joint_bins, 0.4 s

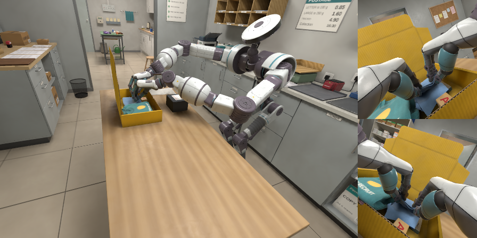R joints -48 139 73 87 40 -26 74, 997 -123 70, 40 26 -88, 87 18 45, 0, tips 20 50 153, 31 64 155, 4 63 154. L joints 107 24 -67 82 30 -49 54, 999 -51 69, 40 -26 -88, -87 18 -45, 0, tips 19 -50 154, 30 -65 156, 5 -65 154. Torso joints 295. Base. Camera 1178 959 525, -37 -77 -52, -92 40 7

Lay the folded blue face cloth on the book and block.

127 128 127 129 127 128 129 0 128 128 128 128 128 128 128 128 128 128 129 125 129 128 129 131 1 128 128 128 128 128 128 128 128 128 128 128 128 128
